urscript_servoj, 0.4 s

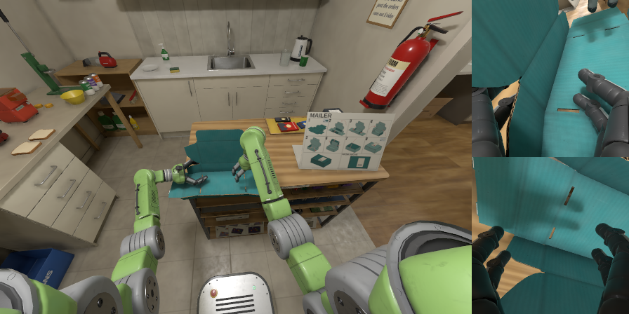R joints -12 -7 71 54 49 -137 -45, 545 -111 944, 18 -1 -98, -30 95 -7, 114, tips 18 -65 147, 18 65 148, -18 65 148, -18 -64 147. L joints 18 13 28 46 108 -108 9, 608 113 903, 30 -91 -28, -91 -18 -38, 67, tips 18 42 147, 18 -41 146, -18 -41 147, -18 40 146. Torso joints 705. Base. Head -6 48. Camera 104 -9 1550, 67 -7 -74, -10 -99 0
servoj([-0.2102, -0.1299, 1.2422, 0.9350, 0.8530, -2.3922, -0.7897]) # right
rq_move(25) # right
set_thumb([0.018, -0.065, 0.147]) # right
set_index([0.018, 0.065, 0.148]) # right
set_middle([-0.018, 0.065, 0.148]) # right
set_ring([-0.018, -0.064, 0.147]) # right
servoj([0.3087, 0.2283, 0.4858, 0.8070, 1.8862, -1.8831, 0.1566]) # left
rq_move(119) # left
set_thumb([0.018, 0.042, 0.147]) # left
set_index([0.018, -0.041, 0.146]) # left
set_middle([-0.018, -0.041, 0.147]) # left
set_ring([-0.018, 0.040, 0.146]) # left
set_torso([0.705])
set_base([0.000, 0.000, 0.0000])
set_head([-0.1001, 0.8405])

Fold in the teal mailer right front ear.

servoj([-0.1235, -0.3183, 1.2932, 1.1666, 0.9464, -2.5365, -1.0770]) # right
rq_move(48) # right
set_thumb([0.018, -0.059, 0.146]) # right
set_index([0.018, 0.059, 0.147]) # right
set_middle([-0.018, 0.059, 0.147]) # right
set_ring([-0.018, -0.059, 0.146]) # right
servoj([0.3073, 0.2322, 0.4673, 0.7790, 1.8722, -1.8480, 0.0639]) # left
rq_move(126) # left
set_thumb([0.019, 0.042, 0.147]) # left
set_index([0.018, -0.038, 0.146]) # left
set_ring([-0.018, 0.047, 0.147]) # left
set_torso([0.703])
set_base([0.000, 0.000, -0.0002])
set_head([-0.1021, 0.8405])
